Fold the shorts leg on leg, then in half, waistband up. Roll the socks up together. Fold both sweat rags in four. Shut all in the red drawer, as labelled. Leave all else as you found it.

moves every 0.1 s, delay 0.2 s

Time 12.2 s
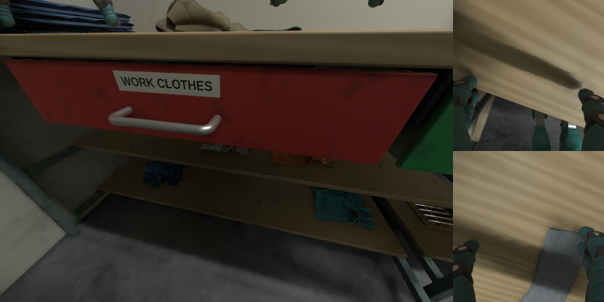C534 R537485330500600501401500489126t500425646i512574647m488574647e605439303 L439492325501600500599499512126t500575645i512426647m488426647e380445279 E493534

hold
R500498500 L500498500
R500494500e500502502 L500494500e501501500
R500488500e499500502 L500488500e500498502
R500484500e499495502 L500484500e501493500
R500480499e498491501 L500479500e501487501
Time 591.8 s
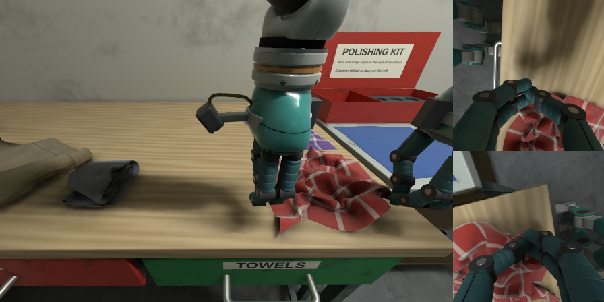C533 R566544291500600500482500402000t500494646i512503646m488504648e628486250 L514544291499600500491500600000t500504645i512496647m488497647e474425273 E500533

Li500502499m500501499
Lt500498499
R500499500 Lt500499500
R501496500 Lt500507501i500494501m500493501
R502493500 L499500500t500520501i500482501m500480501
R503489499 L499499500t500526501i500478501m500475501
R504486499 L499498500t500521500i500479500m500479500
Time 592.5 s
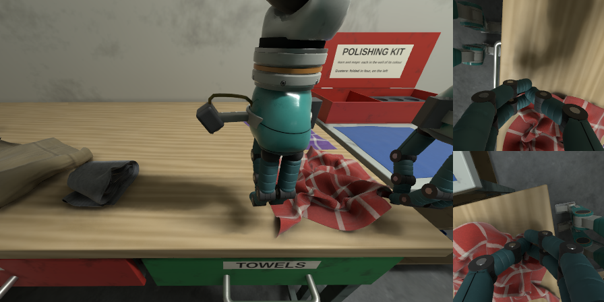C533 R566543291500600500482500402000t500494646i512503646m488504648e628486250 L514544291499600500491500600000t500505645i512496646m488496646e474425273 E500533

R504485500 L499498500
R504485500 L499499500t500504500
R503485499 L499499500
R503485499500499500500 L498498500
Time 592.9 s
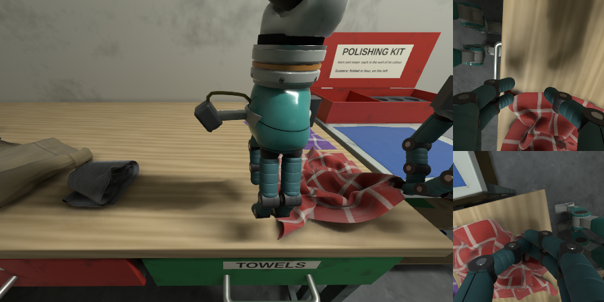C533 R568537291500600500482500402000t500494646i512503646m488504648e629482249 L514544291499600500491500600041t500530645i512473647m488472647e473425273 E500533

R503484499503498500500 L498498500500501500500
R503484499505496500500 L499498500500502499500
R503485499507495500500 L499498500500503499500
R502485499508495500500 L498498500500503500500
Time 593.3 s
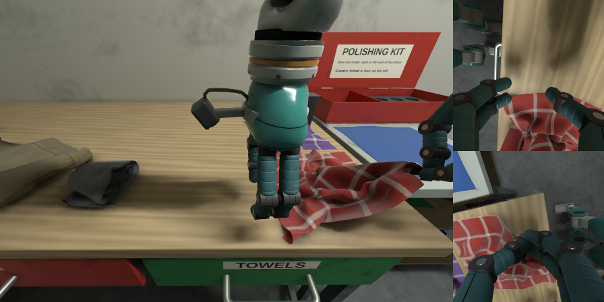C533 R569531291500600502484502401000t500494646i512503646m488504648e631478248 L513543292499600500491500600044t500531646i512470647m488470647e473424273 E500533

R503485499508495499500 L498497500500503500500
R503484499508495499500 L499497500499503500500
R502485499508494500500 L499497500499503500500
R502486498507495500500 L498498500500502500500
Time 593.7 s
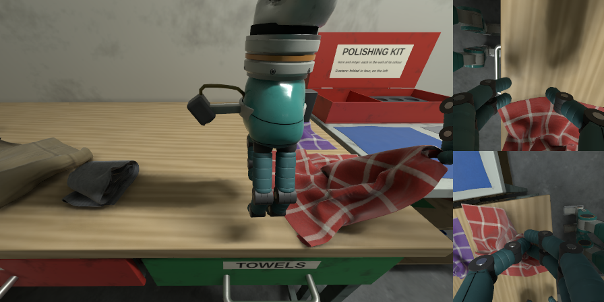C533 R570524290500599513491513401000t500494645i512503646m488504648e633473244 L512542291500600500496500600044t500531646i512470647m488470647e471423273 E500533

R501488498506496499500 L498498500500502500500
R501491499504497500500 L499498500
hold
hold
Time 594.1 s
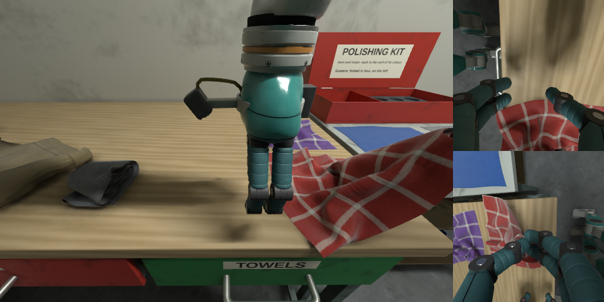C533 R571518290500597524499524403000t500494645i512502646m488504648e636467239 L512541291500600500500500600044t500531646i512470647m488470647e469423274 E500533

R500500500500500500500
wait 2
L501500500t500501500i500499500
L504500497500499500500t500504500i500496500m500496500
L509500494500497500500
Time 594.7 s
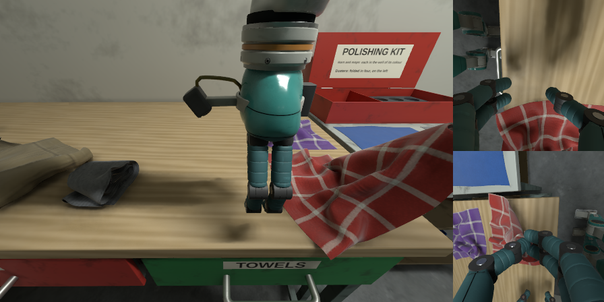C533 R571516290499597525500525403000t500494645i512502646m488504648e636466238 L512541291500600500500500600044t500531646i512470647m488470647e469423274 E500533

L514500490500495500500
L518501488499494500500
L519501487499494500500
L519501488499493500500
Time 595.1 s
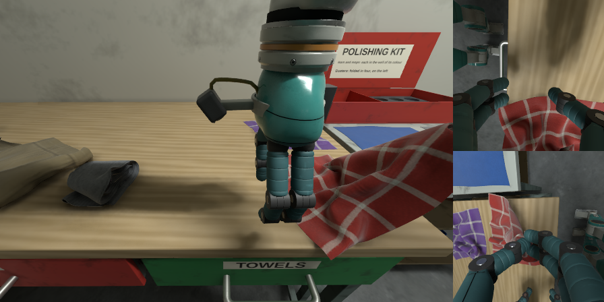C533 R571516290499597525500525403000t500494645i512502646m488504648e636466238 L516541288500600499494501600051t500535646i512467647m488466647e473423272 E500533

L518501489499493500500
L517501489499493499500
L516501490499493499500
L515501491499493500500
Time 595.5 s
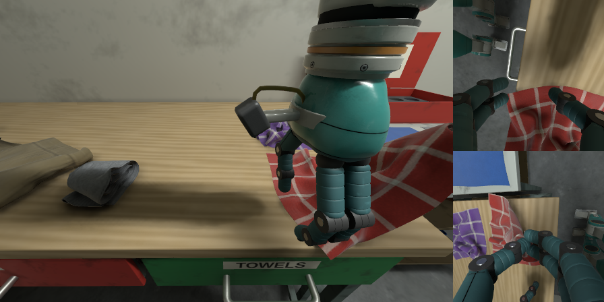C533 R571516290499597525500525403000t500494645i512502646m488504648e636466238 L524541283500600498484502599051t500535646i512466647m488466647e479424270 E500533

L515502492499494500500
L514504492499494500500
L513507493499493499500
L513512493499493499500
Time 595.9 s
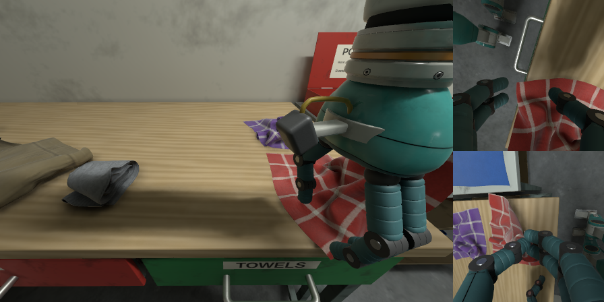C533 R571516290499597525500525403000t500494645i512502646m488504648e636466238 L531542279501600496475504597051t500535646i512466647m488466647e484425267 E500533

L512516494499493499500
L511518495498493500500
L508516496499494500500
L506512497499496499500
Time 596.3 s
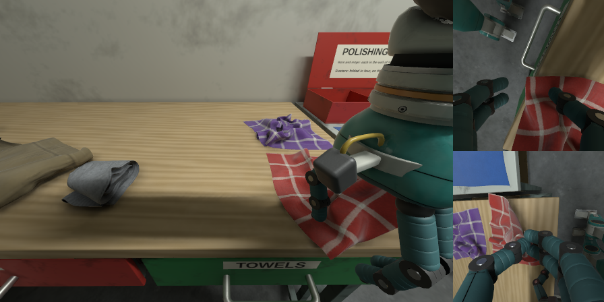C532 R571516290499597525500525403000t500494645i512502646m488504648e636466238 L536548276502600495464506593052t500535646i512466647m488466647e489430266 E500533

L503506499
hold
hold
hold
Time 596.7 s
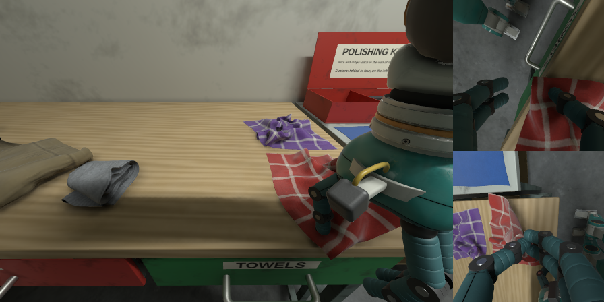C532 R571516290499597525500525403000t500494645i512502646m488504648e636466238 L539552275503600493460507591052t500535646i512466647m488466647e492435266 E500533

L500501500
L500502500
L500502500
L500502500
L500502500
L500503500
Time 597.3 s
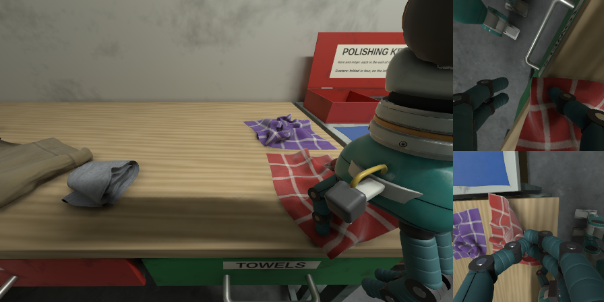C533 R571516290499597525500525403000t500494645i512502646m488504648e636466238 L539552275503600493460507591052t500535646i512466647m488466647e492435266 E500533

hold
L500502500
L500502500
L500503500
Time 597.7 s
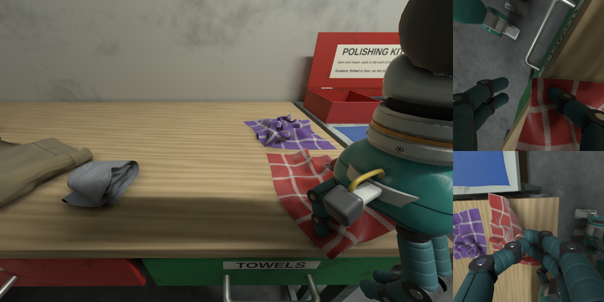C533 R571516290499597525500525403000t500494645i512502646m488504648e636466238 L539553275503600493460507591052t500535646i512466647m488466647e492436267 E500533

hold
L500500500
hold
hold
Lt500501500
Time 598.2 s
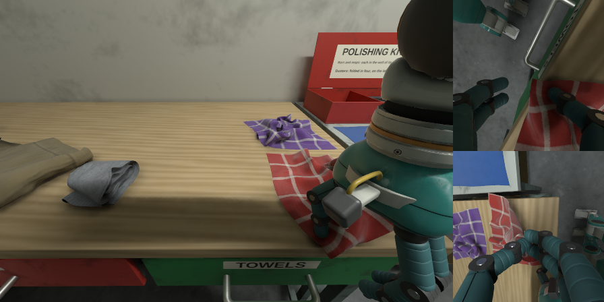C532 R571517290499597525500525403000t500494645i512502646m488504648e636466238 L539554275503600494460507591051t500535645i512466647m488466647e493436267 E500533

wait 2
R500500502 L499501502
R500500503 L498501504
R500500505 L496501507
R500500507 L495501509
R499501507 L495501510
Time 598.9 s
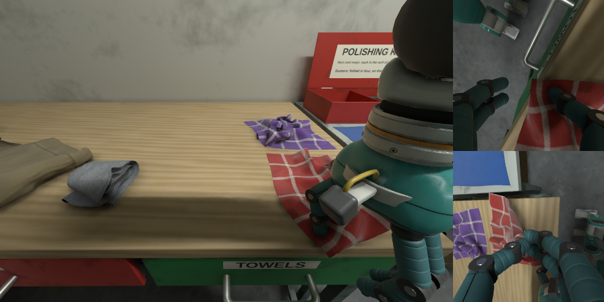C532 R571516291499597525500525403000t500494645i512502646m488504648e636467239 L538554276503600494460507591051t500535645i512466647m488466647e492436267 E500533

R498501507 L495501510
R498501507 L495501510t500502500
R498501507 L495500510
R498501507 L495500510t500502501
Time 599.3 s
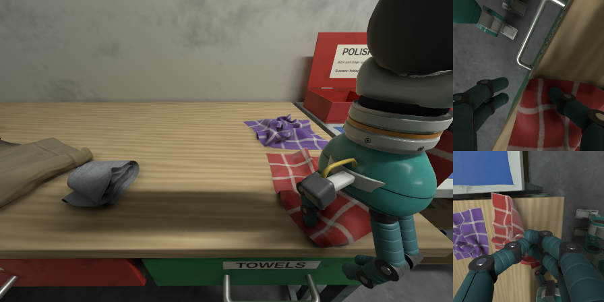C532 R571517294499597525500525403000t500494645i512502646m488504648e635469242 L536554281503600494460507591051t500534645i512466647m488466647e489437270 E500533

R497501507 L495501510
R497502507 L496501510
R496503507 L496501510t500501500
R496503507 L495501510
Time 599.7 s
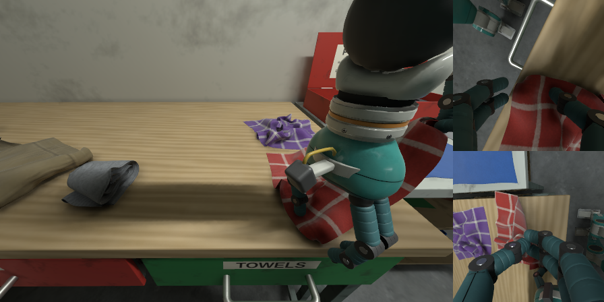C533 R570517297499597525500525403000t500494645i512502646m488504648e634470244 L534554284503600494460507591052t500535646i512466647m488466647e487438271 E500533

R496502507 L495501510
R495502507 L495500510
R495503507 L495500510
R495504507 L495500511500499500500
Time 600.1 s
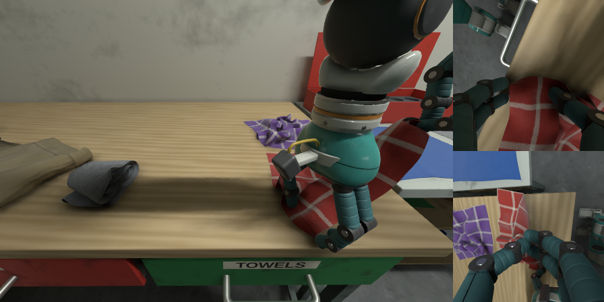C532 R568518300499597525500525403000t500494645i512502646m488504648e632472247 L532554289503600494460507591051t500535645i512466647m488466647e485439273 E500533

R495503507 L495500510
R495502506 L496501508
R496502504 L498501506
L499500503t500500501
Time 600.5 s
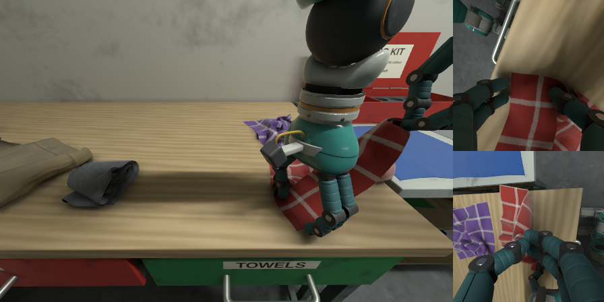C533 R566520303499597525500525403000t500494645i512502646m488504648e630475250 L530554293503600494459507591052t500536645i512466647m488466647e483440275 E500533

Lt500500501
hold
Lt500501500
hold
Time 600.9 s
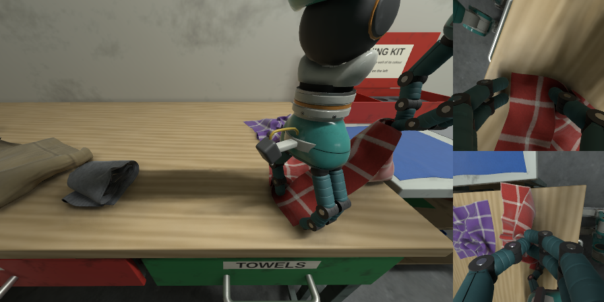C533 R565520304499597525500525403000t500494645i512502646m488504648e629476252 L529554295503600494459507591051t500535646i512466647m488466647e482440276 E500533

hold
Lt500500499
hold
L500501500502500501500
L500501501504500502500
L500501500505501502500
L500502500505500502500
L500501500
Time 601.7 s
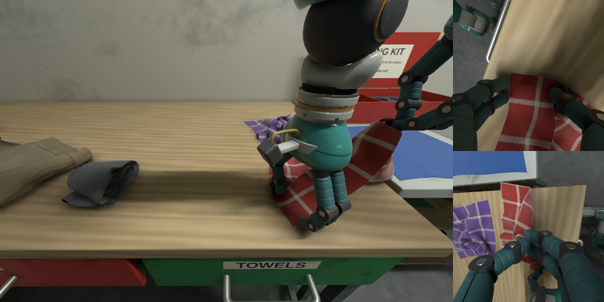C533 R565520304499597525500525403000t500494645i512502646m488504648e629476252 L529554295501600497459504591051t500535645i512466647m488466647e484440274 E500533

L500501499501500501500
L500501500
hold
Lt500496500i500504500m500504500
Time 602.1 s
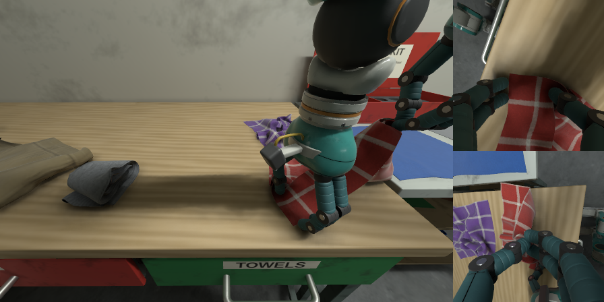C532 R565520304499597525500525403000t500494645i512502646m488504648e629476252 L529555295499600501459499591051t500535645i512467646m488466646e487438272 E500533

Li500505500m500505500
Lt500496500
Lt500496500i500505500m500505500
Lt500496500i500505500m500505500
Lt500496500i500505500m500505500
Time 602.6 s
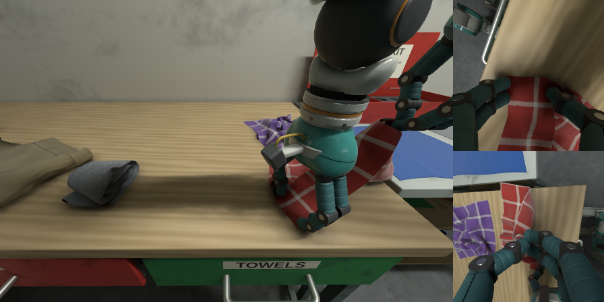C532 R565520304499597525500525403000t500494645i512502646m488504648e629476252 L529555295499600501459499591045t500532645i512470647m488469646e487438272 E500533

Lt500496500i500505500m500505500
Lt500496500i500505500m500505500
L500502500t500496500i500505500m500505500
Lt500496500i500505500m500505500
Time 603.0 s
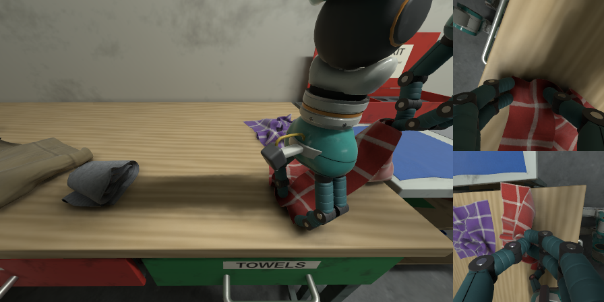C532 R565520304499597525500525403000t500494645i512502646m488504648e629476252 L529555295499600501459499591036t500527645i512475646m488473646e487438272 E500533

Lt500496500i500505500
Lt500496500i500505500m500504500
Lt500496500i500505500m500504500
Lt500496500i500505500m500504500
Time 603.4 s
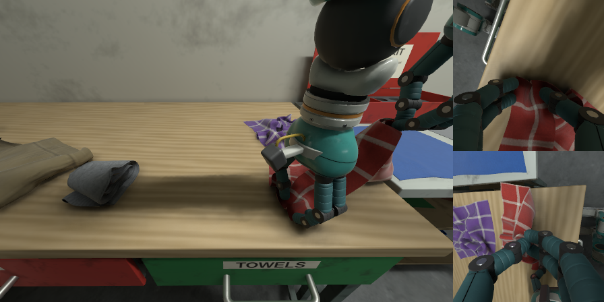C532 R565520304499597525500525403000t500494645i512502646m488504648e629476252 L529555295499600501459499591027t500522645i512480646m488477646e487439272 E500533

Lt500496500i500505500m500504500
L499501501t500496500i500504500m500504500
Lt500496500i500504500m500504500
L499502501t500496500i500504500m500504500
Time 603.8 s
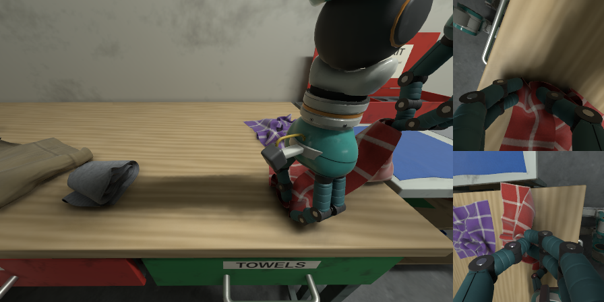C532 R565520304499597525500525403000t500494645i512502646m488504648e629476252 L529555295499600501459499591018t500518645i512485646m488480646e487439272 E500533

Lt500496500i500504500m500504500
Lt500496500i500504500m500504500
Lt500496500i500504500m500504500
Lt500496500i500504500m500504500
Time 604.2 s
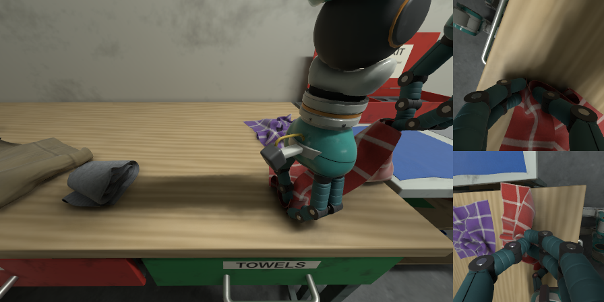C532 R565520304499597525500525403000t500494645i512502646m488504648e629476252 L529555295499600501459499591008t500512645i512490646m488485646e487439272 E500533

Li500504500m500504500
Lt500496500i500504500m500504500
Li500504500m500504500
Lt500496500i500505500m500504500
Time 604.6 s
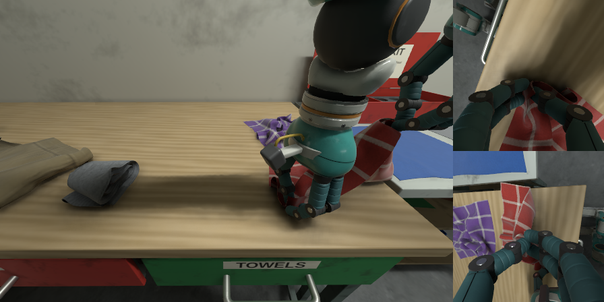C532 R565520304499597525500525403000t500494645i512502646m488504648e629476252 L529555295499600501459498591000t500509645i512494646m488488646e487439272 E500533

Lt500496500m500504500
L500502500t500500499i500505500m500504501
L500502500t500500499i500502499m500504500
L500502500m500505500
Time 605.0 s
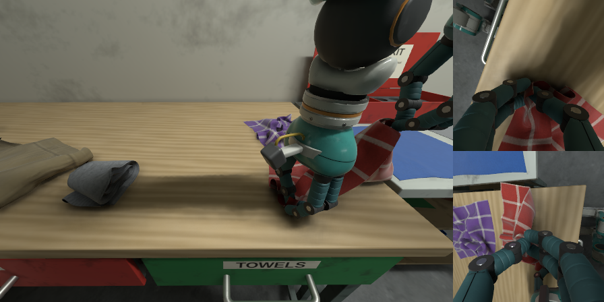C532 R565520304499597525500525403000t500494645i512502646m488504648e629476252 L529554295499600501459498591000t500508646i512495648m488493647e487438272 E500533

Lt500498499i500503498m500501499
Lt500490496i500509497m500506497
Lt500483492i500514494m500512494
Lt500478488i500518491m500516492
hold
